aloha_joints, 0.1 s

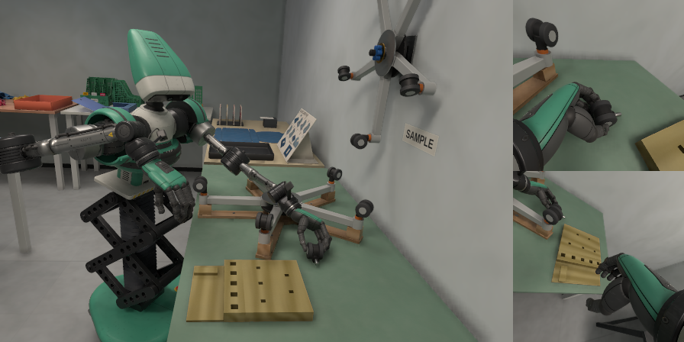R joints 100 95 -70 116 87 -69 17, 481 -400 205, 1 0 -100, 99 10 1, 54, tips 15 12 124, 21 82 126, 4 82 125, -13 82 121, -27 84 110. L joints 72 -1 -56 46 16 -38 96, 769 -81 31, 34 -66 -67, -89 -46 0, 40, tips 15 -20 124, 21 -75 125, 4 -76 125, -12 -69 122, -26 -73 109. Torso joints 171. Base. Camera 999 -1052 590, -39 86 -31, 90 43 6
[1.260, -0.017, -0.972, 0.810, 0.284, -0.661, 1.678, 0.42, 0.015, -0.020, 0.124, 0.021, -0.075, 0.125, 0.004, -0.076, 0.125, -0.012, -0.069, 0.122, -0.026, -0.073, 0.109, 1.739, 1.667, -1.225, 2.028, 1.525, -1.206, 0.289, 0.57, 0.015, 0.012, 0.124, 0.021, 0.082, 0.126, 0.004, 0.082, 0.125, -0.013, 0.082, 0.121, -0.027, 0.084, 0.110, 0.171, 0.000, 0.000, 0.000]

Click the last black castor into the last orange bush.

[1.277, 0.002, -0.955, 0.873, 0.305, -0.722, 1.663, 0.27, 0.017, -0.046, 0.117, 0.021, -0.057, 0.121, 0.004, -0.065, 0.122, -0.012, -0.070, 0.122, -0.027, -0.072, 0.109, 1.740, 1.668, -1.224, 2.030, 1.525, -1.206, 0.290, 0.57, 0.016, 0.012, 0.124, 0.021, 0.081, 0.126, 0.004, 0.082, 0.126, -0.013, 0.082, 0.121, -0.027, 0.084, 0.110, 0.171, 0.000, 0.000, 0.000]
